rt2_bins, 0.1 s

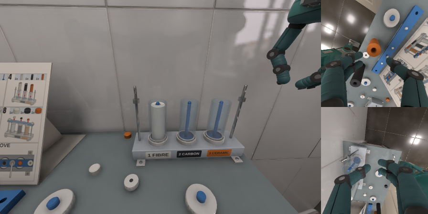R 401 -262 1043, 0 0 -100, -98 -21 0, 16, tips 0 -17 145, 12 16 147, -12 16 147. L 278 416 947, 0 0 -100, 90 44 0, 53, tips 0 36 146, 12 -34 147, -12 -35 146. Base. Camera 200 -4 1077, 92 -4 -39, -5 -100 0

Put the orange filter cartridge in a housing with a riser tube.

0 128 128 128 128 128 128 223 128 128 128 128 128 128 128 128 128 127 129 128 128 128 128 147 128 128 128 128 128 128 128 128 128 128 128 128
